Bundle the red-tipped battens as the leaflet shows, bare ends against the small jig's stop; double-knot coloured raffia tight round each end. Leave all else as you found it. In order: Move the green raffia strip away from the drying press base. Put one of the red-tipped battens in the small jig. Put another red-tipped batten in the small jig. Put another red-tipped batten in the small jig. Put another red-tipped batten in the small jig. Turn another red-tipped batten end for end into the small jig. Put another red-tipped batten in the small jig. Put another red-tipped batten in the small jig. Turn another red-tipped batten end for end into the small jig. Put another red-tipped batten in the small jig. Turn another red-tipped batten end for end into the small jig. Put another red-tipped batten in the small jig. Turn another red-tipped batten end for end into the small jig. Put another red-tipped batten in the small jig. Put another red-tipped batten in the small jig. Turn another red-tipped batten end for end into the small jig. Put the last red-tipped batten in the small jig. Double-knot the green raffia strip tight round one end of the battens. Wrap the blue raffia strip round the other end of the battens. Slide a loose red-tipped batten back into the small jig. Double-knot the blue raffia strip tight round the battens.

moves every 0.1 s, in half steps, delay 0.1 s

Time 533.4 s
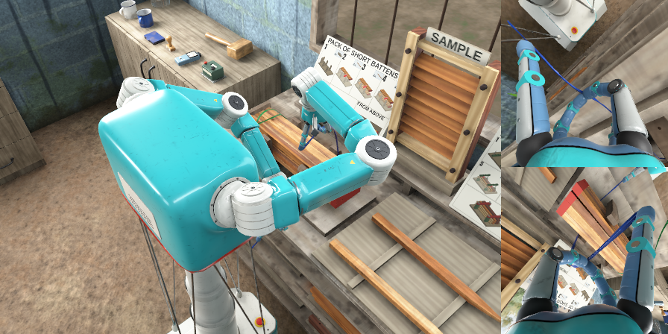C545 R540729519524595519437500577000t500496611i587500616m500507611r421500620e561691446 L503814492500600500437500577000t500506611i585500618m500496610r415500618e468727546

Lt500514501i509500493m500484501r493500495
Lt500513501r493500495
hold
Lr497500497
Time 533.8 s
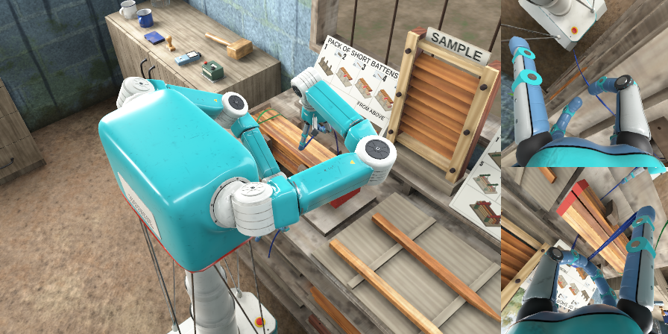C545 R540729519524595519437500577000t500496611i587500616m500507611r421500620e561691446 L503814492500600500437500577016t500516611i589500614m500486610r410500614e468727546

Lr497500497
hold
Li502500498r494500495
Li503500497
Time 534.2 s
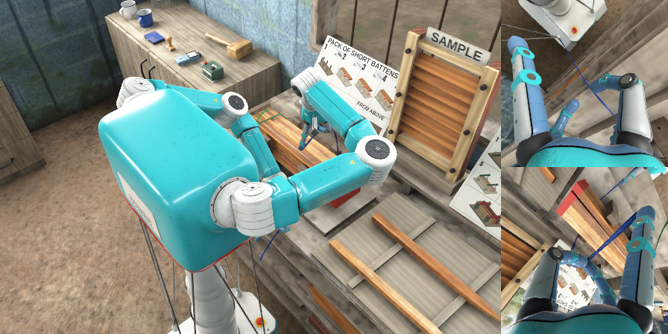C545 R540729519524595519437500577000t500496611i587500616m500507611r421500620e561691446 L503814492500600500437500577028t500521611i590500614m500480611r409500613e468727546

hold
Lr498500498
hold
hold
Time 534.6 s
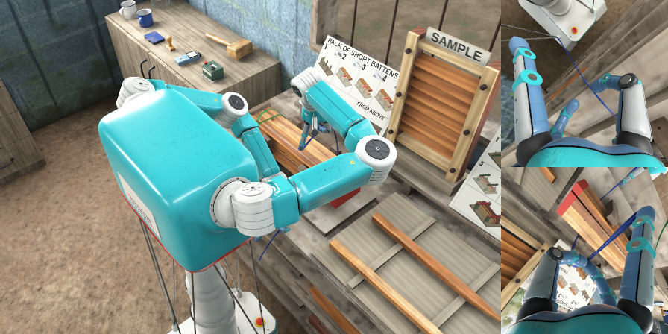C545 R540729519524595519437500577000t500496611i587500616m500507611r421500620e561691446 L503814492500600500437500577028t500521611i589500614m500480611r403500608e468727546

hold
hold
hold
hold
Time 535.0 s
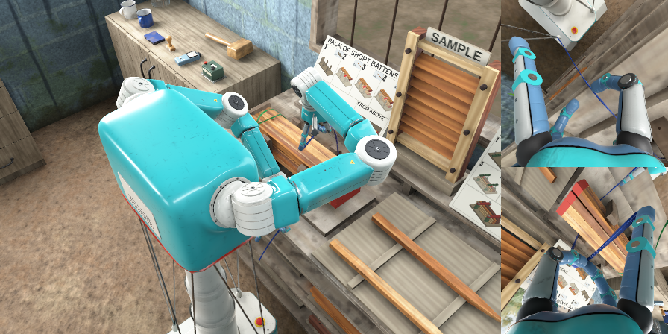C545 R540729519524595519437500577000t500496611i587500616m500507611r421500620e561691446 L503814492500600500437500577028t500521611i589500614m500480611r404500608e468727546

hold
L498472501
L495444504500498500500
L481430519500490500500
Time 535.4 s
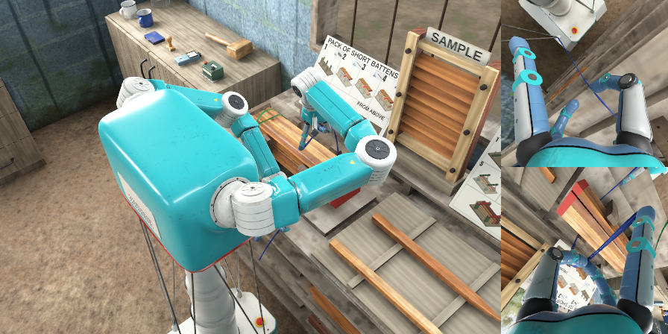C545 R540729519524595519437500577000t500496611i587500616m500507611r421500620e561691446 L503812492500600500437500577028t500521611i589500614m500480611r404500608e469726547

R497500499 L467428534500482500500
R491508492 L457432548500476500500e478458568
R486520482498500501500 L453438555500472500500e470458571
R478536469499500503500 L453444555500464500500
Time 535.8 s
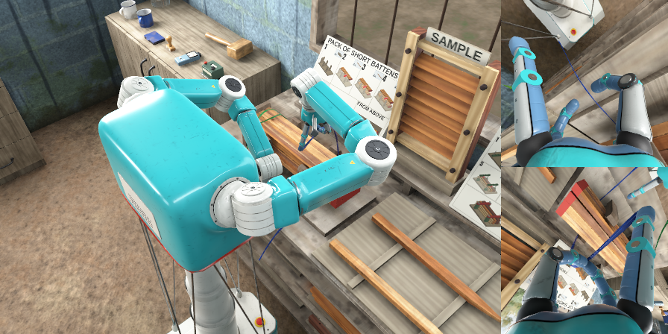C545 R540730519524595520437500577000t500496611i587500616m500507611r421500620e561692446 L497797499500600500428500569028t500521611i589500614m500480611r404500608e466717559

R471550461497500503500 L456450554501458502500
R468556458497502503500 L463462550501452502500
R467560456497502503500 L470470543500448500500
R467562456497500503500 L471474539500446500500
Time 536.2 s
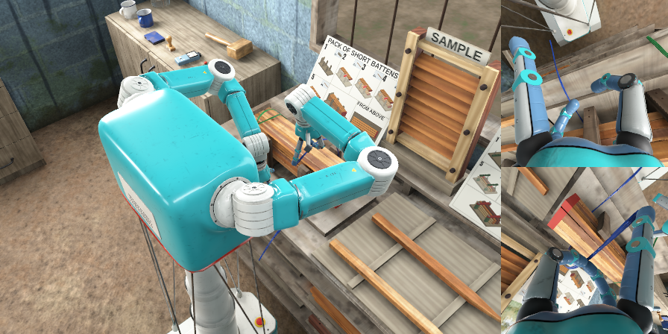C545 R534741511522596518437500578000t500496611i587500616m500507611r421500620e562698442 L488787511500600500410500544028t500521611i589500614m500480611r404500608e457712573

R468564458 L472474538498446501500
R471568461499500503500 L472476538498446501500
R474570464 L474476538498446501500
R474570466 L482482529492448501500
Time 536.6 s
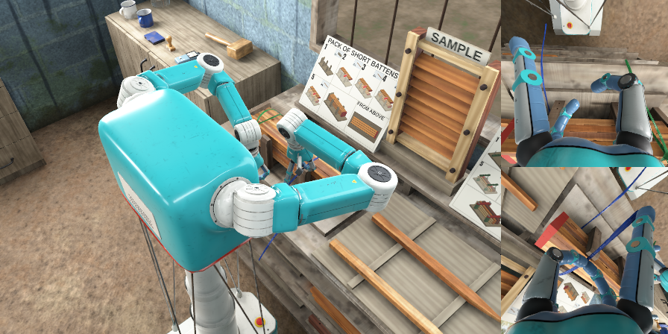C545 R528753503521597516437500578000t500496611i587500616m500507611r421500620e562708438 L483782519500600499400500509028t500521611i589500614m500480611r404500608e448711582

R473570467 L489488518485450499500e452502526
R474572466502500499500 L495492512480452496500
R474572466 L500496506477452495500
R474572466503500497500 L501498504475452493500
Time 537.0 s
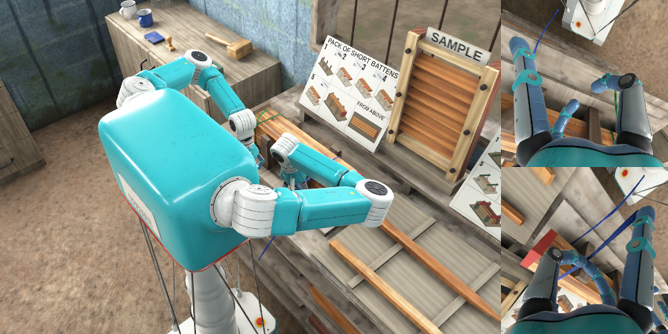C545 R521772495520597516437500578000t500496611i587500616m500507611r421500620e560718434 L480779525503599490406499466028t500521611i589500614m500480611r404500608e437711588

R477572468504500494500 L501498504473454494500
R478574469504500494500 L499498504473454494500
R478576471504500494500 L499498504475454493500
R478576471506500494500 L501498504475454493500
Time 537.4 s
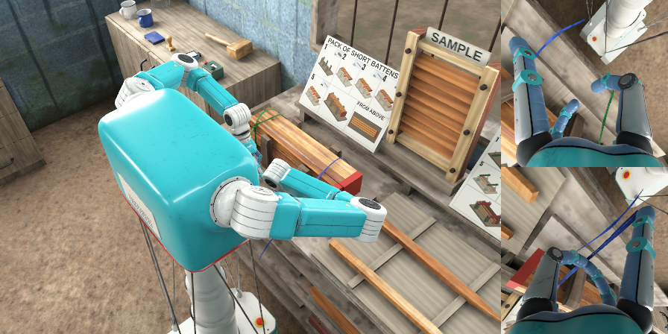C545 R517786489523596518437500578000t500496611i587500616m500507611r421500620e556729429 L480779525512596475421494439028t500521611i589500614m500480611r404500608e424716591

R479576473506500494500 L501500502475454493500
R481576475506500492500 L499500503475454493500
R483574478508500491500 L499498503473454494500e442520498
R486562482508500491500 L499498503473452494500
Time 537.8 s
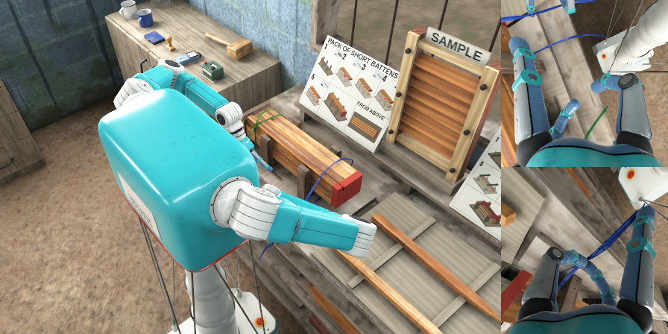C545 R512806483528593523437500578000t500496611i587500616m500507611r421500620e551739425 L481779526529588463450481415028t500521611i589500614m500480611r404500608e411721592

R491546486506500494500 L501498502475452493500
R495526491 L501498502475454493500
L501500502475454493500
L501500502475454493500
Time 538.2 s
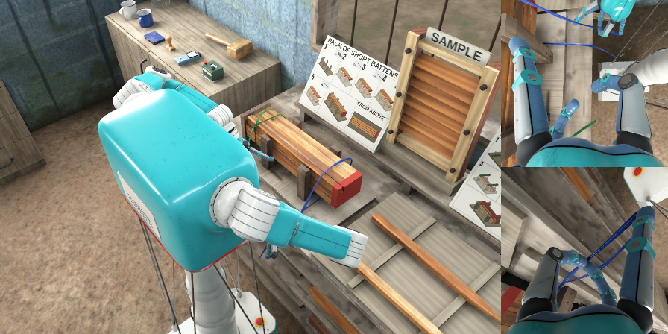C545 R510817480533591527437500577000t500496611i587500616m500507611r421500620e546745422 L482779526546579460482464408028t500521611i589500614m500480611r404500608e399727589

L498500501477456493500
L498498501486472496500
L500498500495490497500
hold
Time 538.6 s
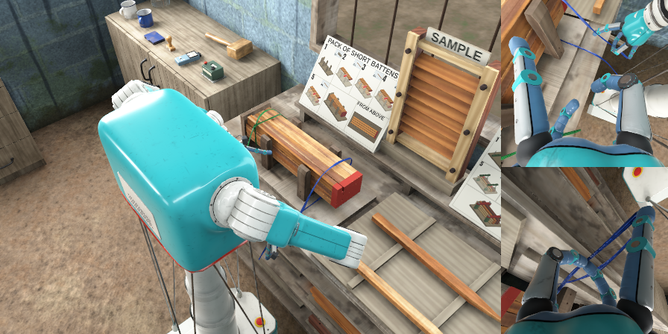C545 R510817480532591527437500577000t500496611i587500616m500507611r421500620e546746422 L482779527560571463506451413028t500521611i589500614m500480611r404500608e388735583

hold
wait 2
R500498500
hold
hold
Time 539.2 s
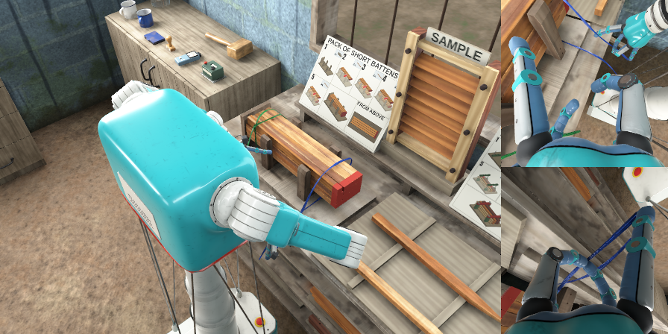C545 R510817480532591527437500577000t500496611i587500616m500507611r421500620e546745422 L482779527561571464507450414028t500521611i589500614m500480611r404500608e388736583

hold
Rt500501498i501500499m500496497r498500499
R500498500t500494500i504500497m500503499r491500495
Rt500486501i507500495m500511500r488500493
Rt500485501m500514501r485500490
Rr489500492
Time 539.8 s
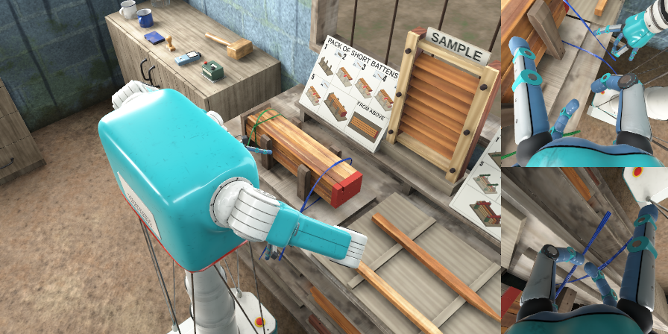C545 R510817480532591527437500577011t500487611i590500614m500511610r412500615e546745422 L482779527561571464507450414028t500521611i589500614m500480611r404500608e388736583

Rt500495500i505500496m500507501
Ri504500496
Ri503500497
hold
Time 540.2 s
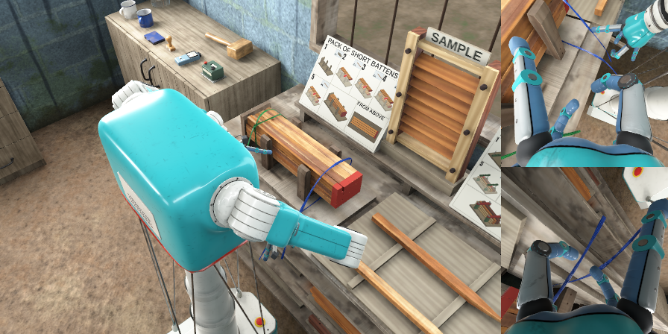C545 R510817480532591527437500577028t500480611i595500610m500520611r404500609e546745422 L482779527561571464507450414028t500521611i589500614m500480611r404500608e388736583

Ri503500497
Ri503500497
hold
hold
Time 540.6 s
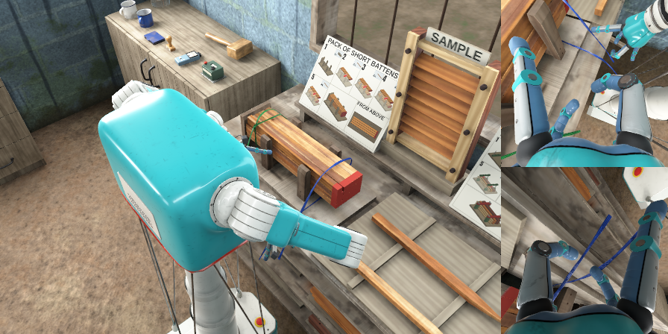C545 R510817480532591527437500578028t500479611i593500611m500521611r404500609e546745422 L482779527561571464507450414028t500521611i589500614m500480611r404500608e388736583

hold
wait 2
R495472497499500503500e509486508
R492446494496504506500
R493444492497522509500
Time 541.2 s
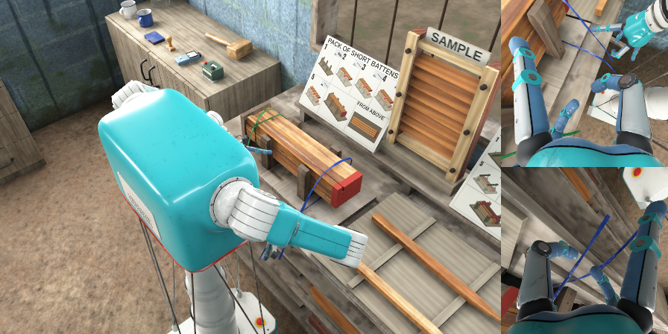C545 R510814480532591526437500577028t500479611i593500611m500521611r404500609e547744423 L482779527561571464507450414028t500521611i589500614m500480611r404500608e388736583

R493456492500538513500
R493472492504548511500
R493482492503552510500
R493486492504554511500
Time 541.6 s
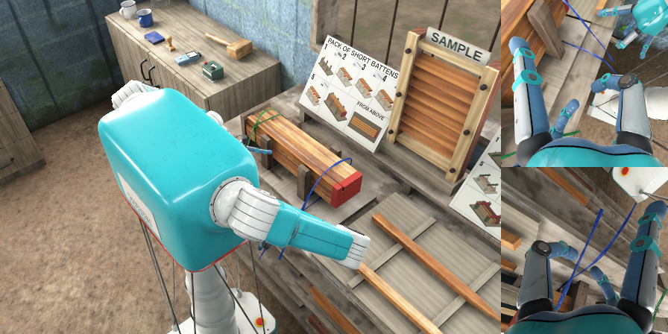C545 R509805478530594519458495591028t500479611i593500611m500521611r404500609e546745421 L482779527561571464507450414028t500521611i589500614m500480611r404500608e388735583

R496488493506554511500
R496488493505554509500e477524486
R496488493505554509500e477524488
R494488494506554511500e474524485
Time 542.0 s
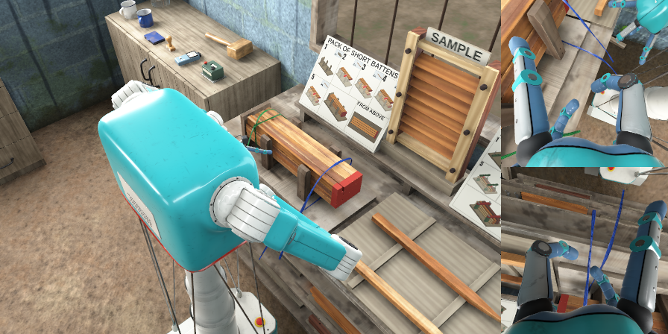C545 R507803476528596510498490600028t500479611i593500611m500521611r404500609e541751418 L482779527561571464507450414028t500521611i589500614m500480611r404500608e388735583

R493488492506554511500
R495486491505552509500
R498486492505552509500
R496486493506554511500
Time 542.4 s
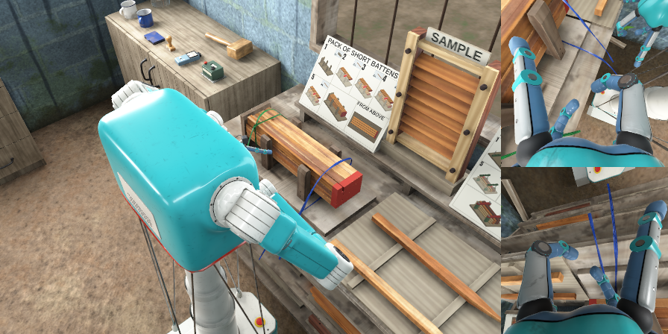C545 R506801474523597503539488591028t500479611i593500611m500521611r404500609e535756414 L482779527561571464507450414028t500521611i589500614m500480611r404500608e388736583

R495488491506554511500
R495488491503552510500
R496488493503552510500e482512489
R496488493506554511500e502500493
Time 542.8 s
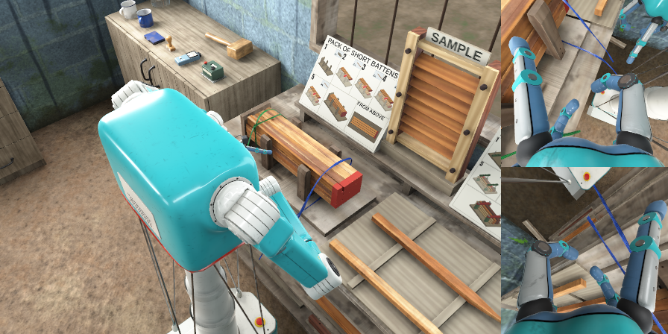C545 R505798473516599499573489568028t500479611i593500611m500521611r404500609e528761410 L482779527561571464507450414028t500521611i589500614m500480611r404500608e388736583

R497488490506554511500e512494492
R497486490505554509500e512492492
R495486491505554509500e511492490
R495488491506554511500e515492487
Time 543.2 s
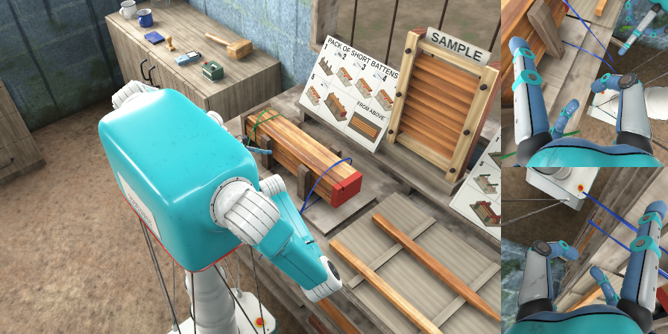C545 R504796471507600498594494532028t500479611i593500611m500521611r404500609e529761409 L482779527561571464507450414028t500521611i589500614m500480611r404500608e388736583

R495488491504550511500e515492487
R498492494502530506500e508494491
R499496498501510502500e503498497
hold
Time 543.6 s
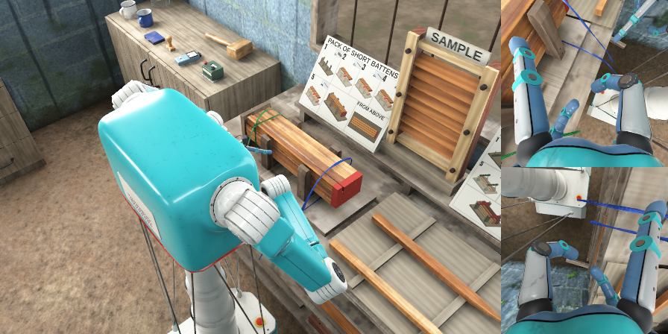C545 R503794470500600500600500499028t500479611i593500611m500521611r404500609e531759406 L482779527561571464507450414028t500521611i589500614m500480611r404500608e388736583

hold
Ri502500498
Rt500494505i499500501m500506505r503500503
Rt500479512i492500506m500522513r510500508
Rt500462513i485500509m500536513r518500512
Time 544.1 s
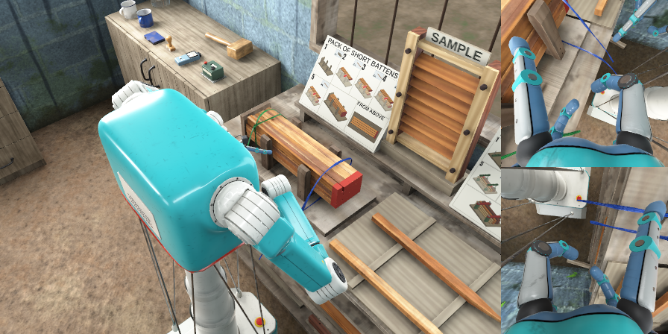C545 R503794470500600500600500499030t500478612i592500612m500522612r404500609e532759406 L482779527561571464507450414028t500521611i589500614m500480611r404500608e388736583

Rt500456507i482500510m500542507r520500512
Rm500532501r515500508
Rt500483497m500520497
Rm500509498
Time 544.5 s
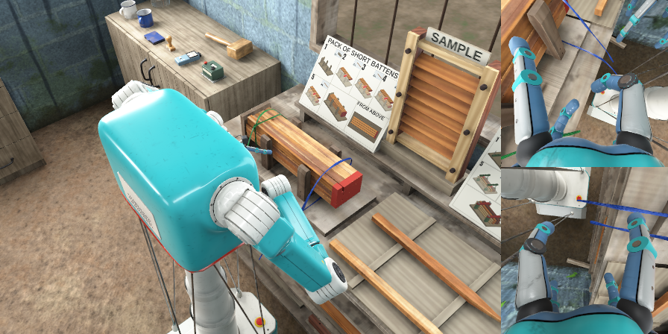C545 R503794470500600500600500499117t500434625i576500622m500564625r423500622e531759406 L482779527561571464507450414028t500521611i589500614m500480611r404500608e388736583

hold
Rt500499500 Li506500495
Rr501500500 Lt500506505i503500497m500494505r503500503
Lt500521512i495500503m500478513r511500508
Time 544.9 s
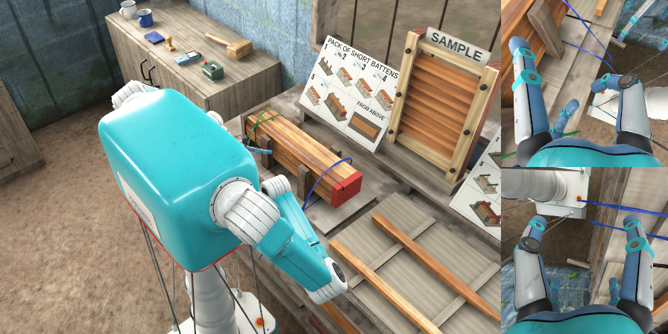C545 R503794470500600500600500499126t500428623i573500623m500573623r427500623e531759406 L482779527561571464507450414028t500521611i590500614m500480611r404500608e388736583

Lt500537513i486500508m500464513r519500512
Lt500543507i484500509m500458508r521500512
Lt500532500i489500505m500469501
Li496500501m500480497
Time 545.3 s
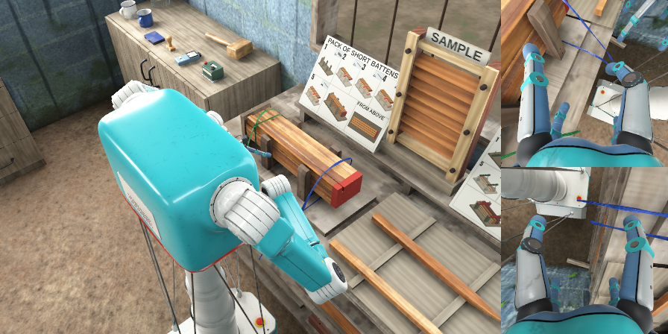C545 R503794470500600500600500499126t500427623i573500623m500573623r428500623e531759406 L482779527561571464507450414080t500548625i580500620m500455625r416500617e388736583

Lt500506498i500500499m500490498
Li503500498
R498504501t500504500i495500500m500496500r504500500 Lt500496500i499500497m500504500r506500501
R488532508496504508500t500512500i487500500m500488500r512500500e507494508 Lt500487500i492500497m500512500r513500501
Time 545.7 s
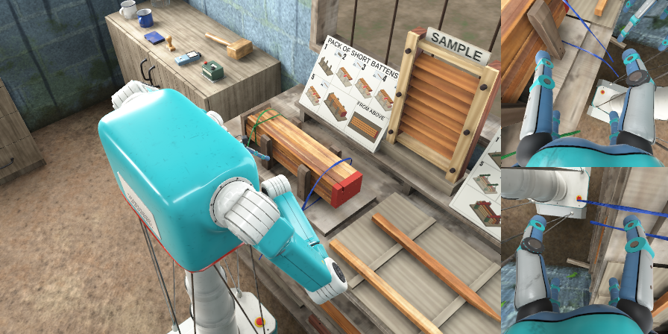C545 R503794470500600500600500499126t500427623i573500623m500573623r428500623e531759406 L482779527561571464507450414126t500572623i569500626m500428623r427500623e388736583

R478564517492508515500r512500500e500500513 Lr513500500
R475578521491510518500t500510499i489500499m500490499r511500499e481512512 Lt500490499i495500497m500510499r511500499
R473578519491508518500t500507500i489500500m500490500r511500500 Lt500494500i492500499m500510500r510500500
R476570516492506515500t500506500i488500500m500489500r511500500 Lt500495500i489500500m500511500r511500500
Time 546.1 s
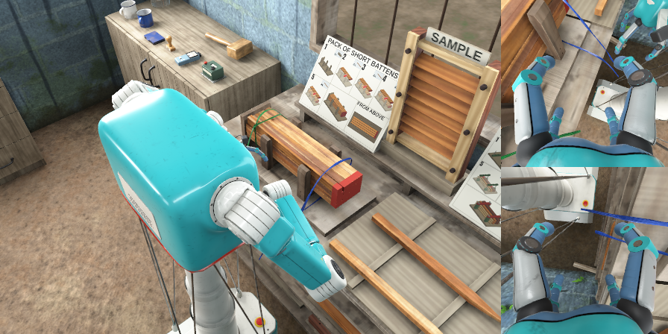C545 R499806473491599495599509493108t500440623i560500623m500560623r440500623e530760408 L482779527561571464507450414106t500559623i560500624m500440624r441500623e388736583

R482558514494506513500t500505500i488500500m500488500r512500500 Lt500495500i488500500m500511500r512500500
R490532509t500506500i488500500m500489500r512500500 Lt500494500i489500500m500511500r511500500
R497508503501502502500t500507500i488500500m500489500r512500500 Lt500493500i489500500m500511500r512500500
Rt500508500i488500500m500488500r512500500 Lt500492500i488500500m500512500r512500500
